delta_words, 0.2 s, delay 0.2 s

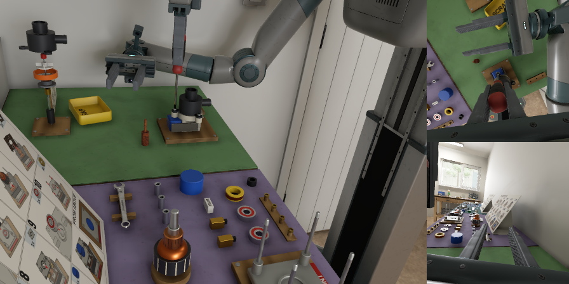R -185 330 851, 5 0 -100, -100 0 -5, 50. L -60 274 918, 0 100 0, 2 0 100, 29. Base. Camera 484, 5 48 88, 100 -10 0

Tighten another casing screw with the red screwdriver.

R left 1 L down 6 near 1 cw 20 close 29 B500500500
